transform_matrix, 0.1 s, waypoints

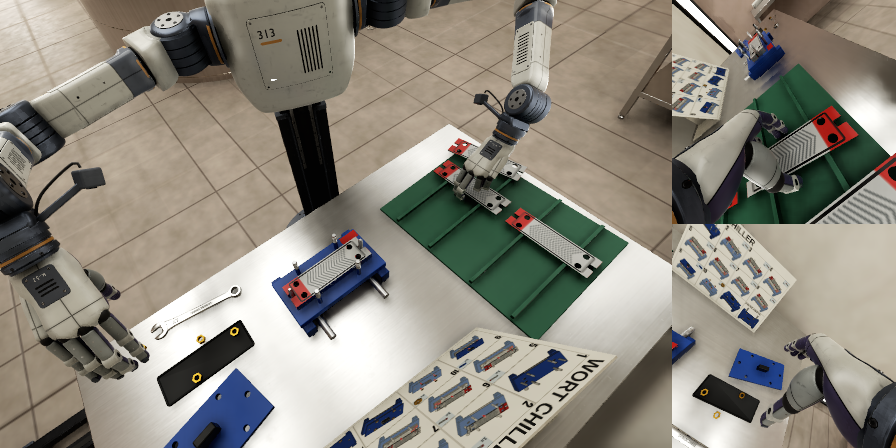R 624 -349 293, 0 0 -100, 93 37 0, 96, tips 15 -12 123, 21 106 124, 4 106 125, -13 107 122, -28 104 102. L 363 359 26, 0 0 -100, -41 91 0, 70, tips 15 -4 125, 24 -90 126, 7 -89 126, -10 -41 66, -21 -39 60. Base. Camera 875 -59 745, -57 6 -82, 25 96 -10
right matrix: -0.374 0.928 0.003 0.624 0.928 0.374 0.000 -0.349 -0.001 0.003 -1.000 0.293; gripper: 0.096; thumb: 0.015 -0.012 0.123; index: 0.021 0.106 0.124; middle: 0.004 0.106 0.125; ring: -0.013 0.107 0.122; little: -0.028 0.104 0.102
left matrix: -0.914 -0.406 0.002 0.363 -0.406 0.914 -0.001 0.359 -0.002 -0.002 -1.000 0.026; gripper: 0.070; thumb: 0.015 -0.004 0.125; index: 0.024 -0.090 0.126; middle: 0.007 -0.089 0.126; ring: -0.010 -0.041 0.066; little: -0.021 -0.039 0.060
base: 0.000 0.000 0.000

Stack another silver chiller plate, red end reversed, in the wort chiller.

right matrix: -0.374 0.928 0.002 0.624 0.928 0.374 0.005 -0.349 0.004 0.004 -1.000 0.292
left matrix: -0.914 -0.406 0.004 0.363 -0.406 0.914 -0.001 0.359 -0.004 -0.003 -1.000 0.025; middle: 0.007 -0.090 0.126
base: 0.000 0.000 0.001
